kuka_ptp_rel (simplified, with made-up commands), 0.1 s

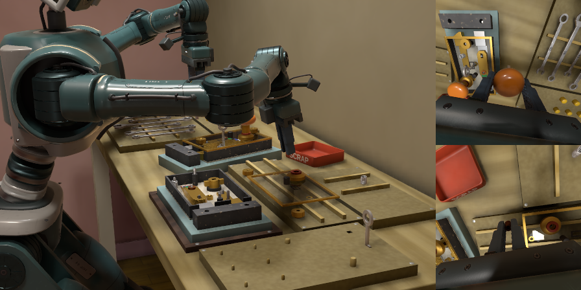R joints 89 21 -86 89 -99 84 53, 519 -32 58, 20 10 -97, 26 -96 -5, 12. L joints 108 62 -87 126 -71 101 -102, 340 232 148, 0 0 -100, -20 98 0, 51. Torso joints 328. Base. Camera 201 -1373 460, 11 96 -27, 99 -13 -3

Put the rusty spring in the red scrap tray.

R: PTP_REL {A1 -0.21, A2 -4.07, A3 -0.01, A4 -5.85, A5 -0.94, A6 -1.34, A7 -0.12}
R: GRIP(0.0)
L: PTP_REL {A1 -0.02, A2 0.05, A3 0.00, A4 -0.01, A5 -0.02, A6 -0.01, A7 -0.05}
L: GRIP(40.9)
